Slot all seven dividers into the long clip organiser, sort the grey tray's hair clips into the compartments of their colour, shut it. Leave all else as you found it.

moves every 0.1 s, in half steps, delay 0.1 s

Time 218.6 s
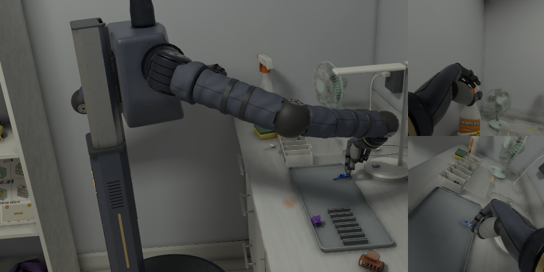C523 R595675585474597500503500600000t515540624i517553624m507543573r490540565l479540559e542608528 L505628693598513484480586453015t515468624i521438625m504438625r487438621l472436609e377637681

Rt500501501i500500501m499500503r500500502l500500502
Rt500502501i500498501r500500503
Rt500502499i500498499m500500503
R502500500t501506498i501495498m500501500r499500500l501500500
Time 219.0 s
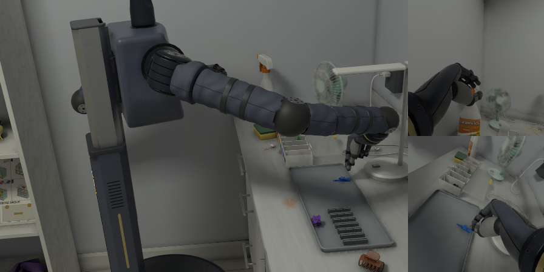C523 R595673585474597501503500600000t515541625i516554626m506543573r490540565l479539559e542607527 L505628693598513484480586453015t515468624i521438625m504438625r487438621l472436609e377637681

R510498500t500502499i500499499m500500499
R516494500t500494500i499506500m500501500r500500501
R512494502t500489500i499510500m500500501l500500501
Rt500490500i499510500
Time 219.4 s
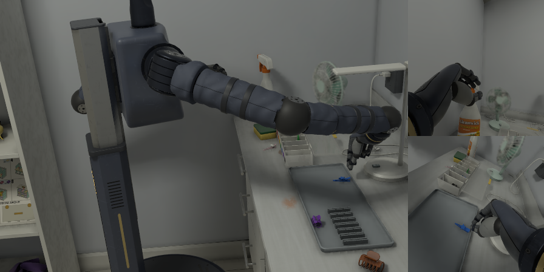C523 R596672585474597501503500600000t515540624i516554625m506544573r490540565l479539559e543607529 L505628693598513484480586453015t515468624i521438625m504438625r487438621l472436609e377637681

R500500500
hold
hold
hold
